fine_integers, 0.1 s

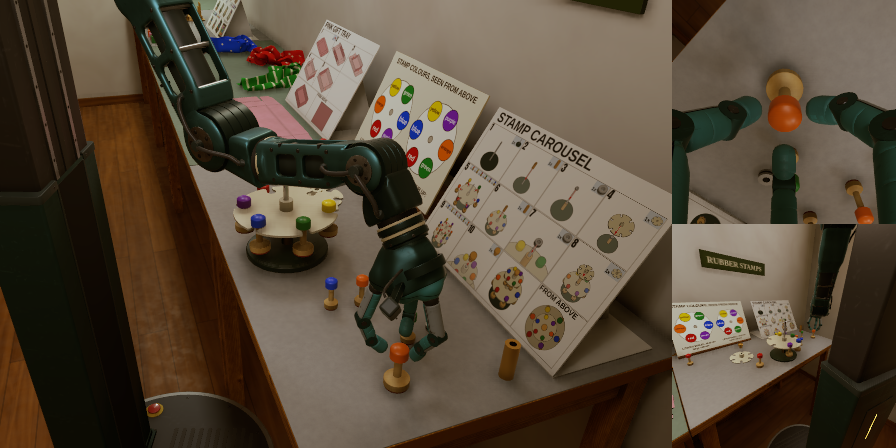R 476 -313 943, 0 1 -100, -64 77 0, 37, tips 0 -27 152, 23 13 152, -23 13 152. Base. Camera 365 -895 1451, 3 87 -49, 100 -2 2
47600,-31279,94261,-10585,29536,68,3685,0,-2678,15213,2312,1335,15221,-2312,1335,15214,0,0,0

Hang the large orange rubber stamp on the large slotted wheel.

47518,-31236,92851,-10572,29534,57,2482,0,-1878,15213,1612,935,15221,-1612,935,15214,-27,0,-2
